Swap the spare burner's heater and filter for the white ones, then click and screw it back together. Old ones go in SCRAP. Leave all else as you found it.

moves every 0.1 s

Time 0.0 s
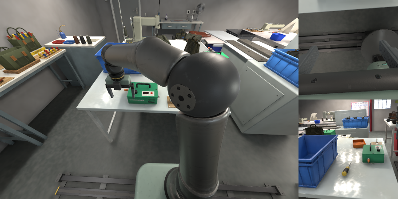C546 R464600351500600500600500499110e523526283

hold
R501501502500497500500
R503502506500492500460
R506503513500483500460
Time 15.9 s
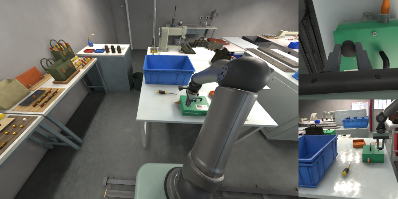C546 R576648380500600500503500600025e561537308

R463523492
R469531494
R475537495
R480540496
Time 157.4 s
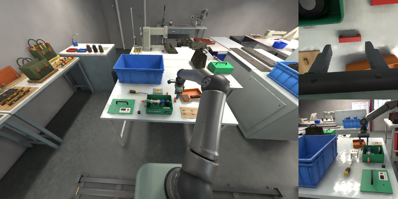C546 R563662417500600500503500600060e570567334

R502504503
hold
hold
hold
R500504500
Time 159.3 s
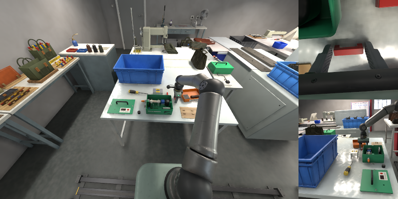C546 R563675417500600500503500600049e572574338

R501500500500500500460
R500500500500500500490
R500499500500500500490
R499493500500500500490
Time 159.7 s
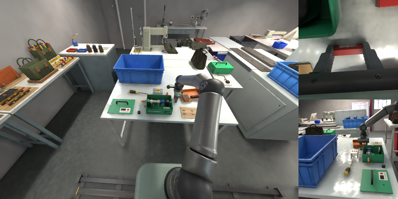C546 R563675417500600500503500600049e572574338

R498484499
R493471498
R488461497
R482458495
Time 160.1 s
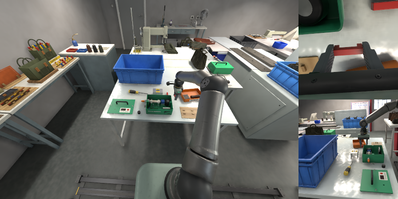C546 R560663416500600500503500600049e570567334

R477461493
R468472490
R460484488
R454492487
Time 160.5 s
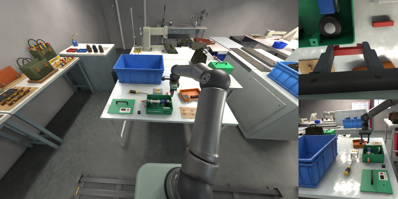C546 R547651412500600500503500600049e563558330

R452495486
R453498486
R458503487
R470512491
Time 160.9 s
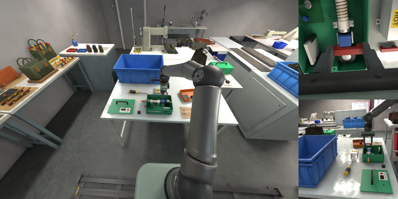C546 R529650406500600500503500600049e555553328

R482521495
R493526498
R498525499
R500518500e504509507
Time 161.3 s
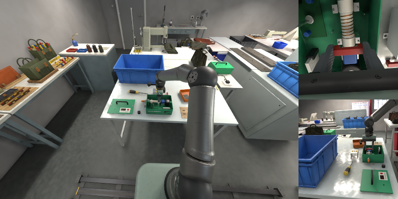C546 R522659404500600500503500600049e552557332

R500509501
R501503501
R500501500
hold
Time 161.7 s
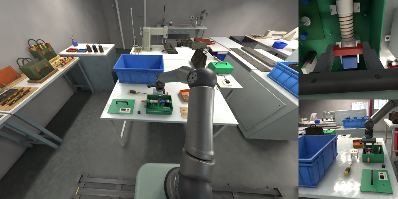C546 R522663404500600500503500600049e553558333

R500500500
hold
R500502500
R500503500
R500505500
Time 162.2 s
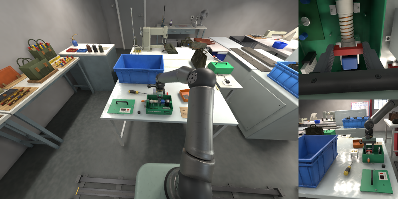C546 R522664404500600500503500600049e553559333

R500508500
R500510500
R500511500
R500514500
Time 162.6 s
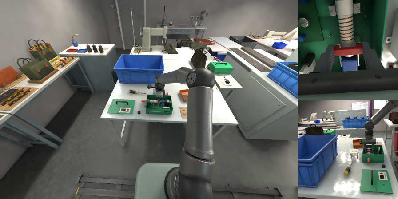C546 R522666405500600501503499600049e553560334

R500517500
hold
hold
R501510500
R501505500
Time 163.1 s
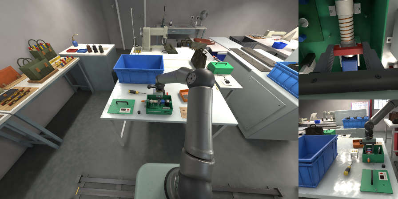C546 R522666405500600500503500600049e553560334

R501501500
R500499500
hold
hold
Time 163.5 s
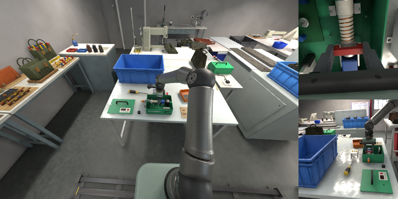C546 R522665404500600500503500600049e553559333

R501499500500500500511
hold
R500499500
hold
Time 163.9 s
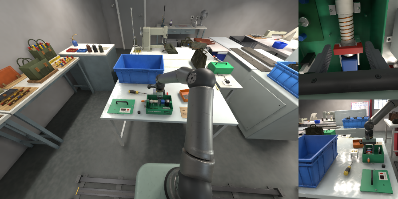C546 R522665404500600500503500600060e553559333

R500496500
R500490500
R501481502
R504473505
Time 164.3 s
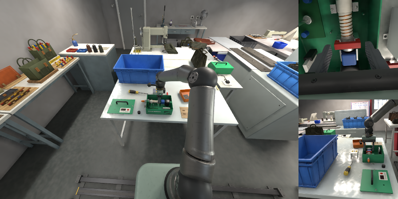C546 R522659405500600500503500600060e553557332

R511474513
R519483523
R525493531
R528499535
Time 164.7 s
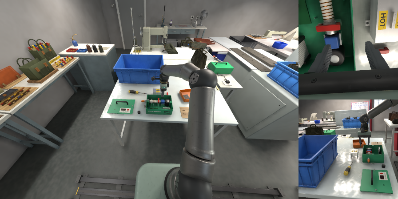C546 R530652414500600500503500600060e555560334

R530502536
R529504536
R526510532
R521521526
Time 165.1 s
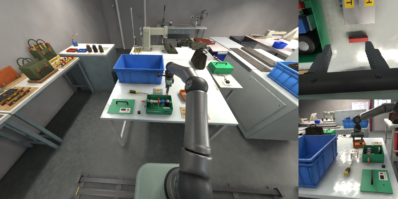C546 R542654429500600500503500600060e557575343

R515524519
R509519512
R505511506
hold
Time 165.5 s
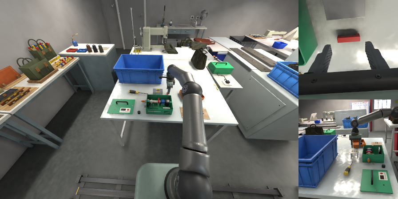C546 R547663435500600500503500600060e556586347

hold
hold
hold
R500505500
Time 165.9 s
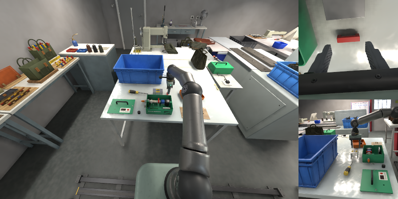C546 R547663435500600500503500600060e556586347

R500511500
R500519500
R499524500
R499522500
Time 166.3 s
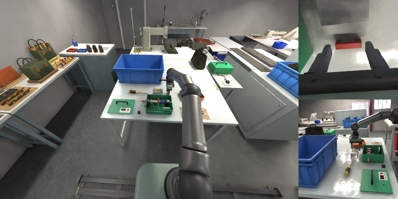C546 R546672435500600500503500600060e556589348

R500516500
R500510500
R500506500
hold
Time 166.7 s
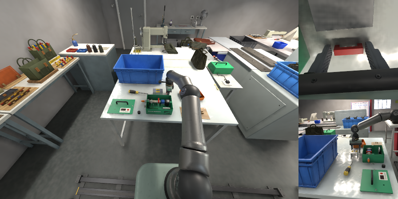C546 R546676435500600500503500600060e556592349

R500500500500500500460
R500500500500500500460
R500500500500500500460
R500500500500500500490
R500499500500500500490
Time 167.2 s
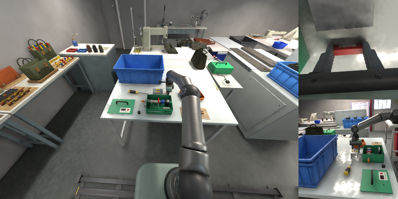C546 R546675435500600500503500600049e556592349

R499493500500500500490
R498485499
R494474495
R489465491
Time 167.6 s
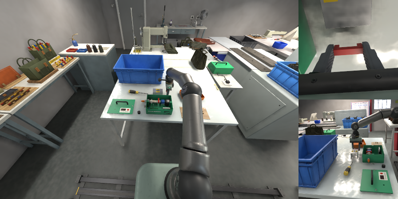C546 R544667434500600500503500600049e556587347

R484459488
R480462486
R475471482
R469481478e496472486
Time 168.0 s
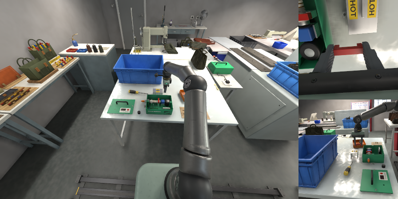C546 R535652427500600500503500600049e554573342

R465489474
R463495472
R461497471
R461498472
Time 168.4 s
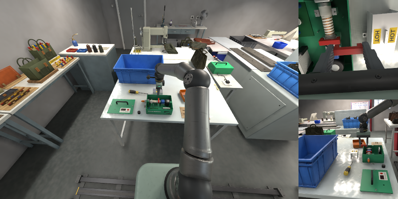C546 R520650416500600500503500600049e550562335

R464500474
R468504477
R479513484
R488522492
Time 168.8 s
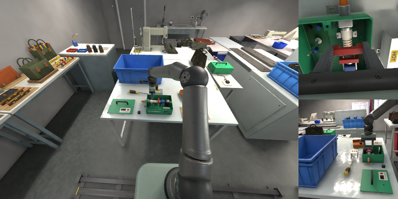C546 R507654405500600500503500600049e545557332

R496526497
R499524499
R500517500
R500509500
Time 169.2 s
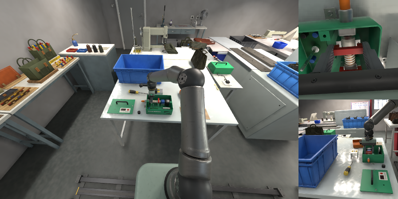C546 R506663405500600500503500600049e544560335

R500503500
hold
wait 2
R500501500
R500503500
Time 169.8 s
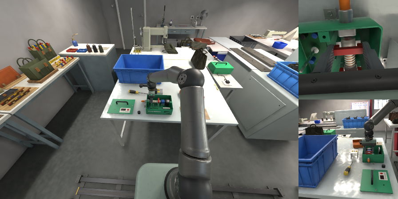C546 R506663405500600500503500600049e544561335

R500506500
R501508500
R501510500
R500511500
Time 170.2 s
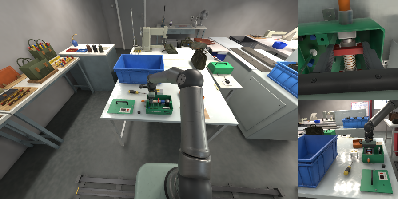C546 R506666405500600500503500600049e544562336

R500514500
R500516500
hold
hold
R501510500
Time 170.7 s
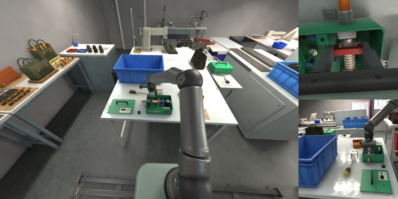C546 R506666406500600500503500600049e543562337

R501505500
R500501500
R500499500
hold
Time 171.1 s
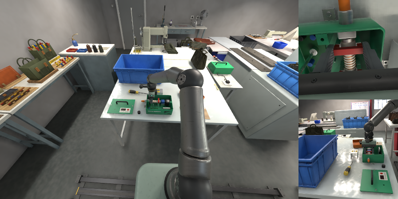C546 R506665405500600500503500600049e544562336

hold
R500499500500500500511
hold
hold
hold
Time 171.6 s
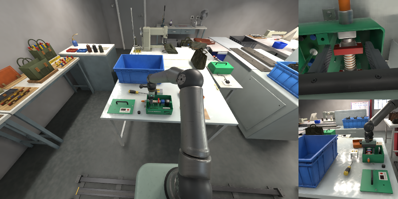C546 R506665405500600500503500600060e544562336

R500496500
R500490500
R502481502
R504473506
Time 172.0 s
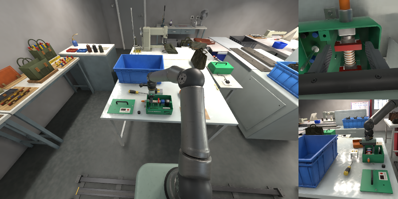C546 R506661405500600500503500600060e544560335

R507474515
R512482526
R518492536500500500465
R521497541
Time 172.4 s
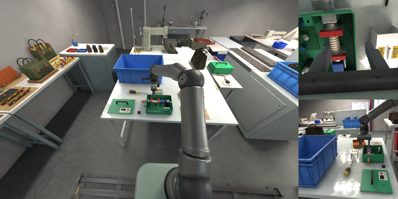C546 R512652416500600500503500600049e545564337

R521499541
R520500540
R517500534
R512500524
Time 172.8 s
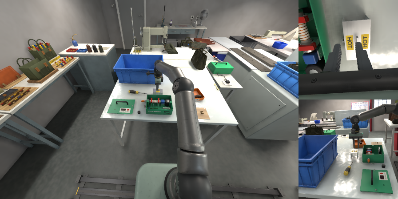C546 R520652433500600499503501600025e542581346

R506499513
hold
R500500501
hold
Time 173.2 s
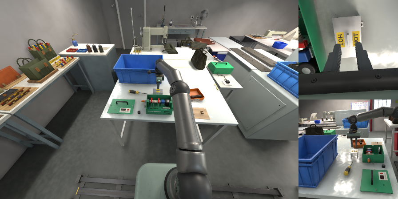C546 R521652436500600500503500600025e541586348

hold
R500506500
R500513500
R500520500
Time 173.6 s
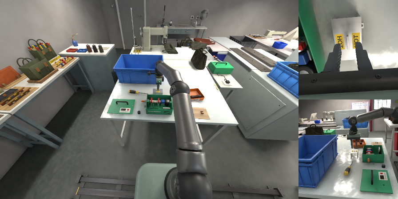C546 R521655436500600500503500600025e541586348

R501522500
R501517500
R500509500500500500475
R500503500
